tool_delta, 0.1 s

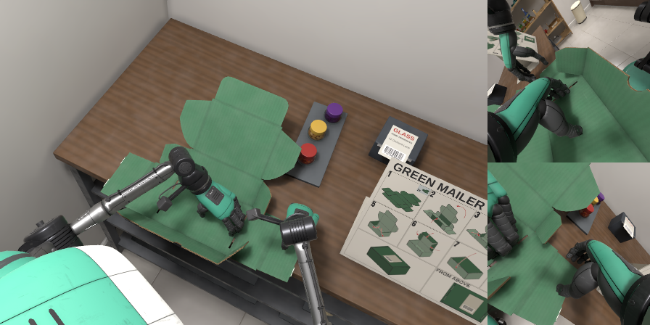R 168 1081 453, -4 99 -11, 33 11 94, 62, tips 15 8 124, 21 85 125, 4 85 125, -13 86 121, -28 88 109. L -13 1107 487, 1 100 0, -86 1 51, 77, tips 14 0 124, 21 -92 125, 5 -93 125, -13 -94 121, -27 -93 108. Base. Camera 1124, 4 85 52, 100 -5 0

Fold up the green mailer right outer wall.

R500500500500500500499t500500500i500500500m500500500r500500500l500500500 L500501505499501500499t501499500i500499500m499500500r500500500l499498499 B500500500
